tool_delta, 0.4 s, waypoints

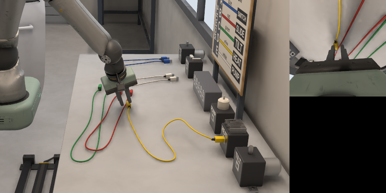R -53 614 1428, 21 90 38, -92 31 -23, 18. Base. Camera 643, 1 39 92, 100 -3 0

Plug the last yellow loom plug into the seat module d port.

R503492509500500500500 B500500500
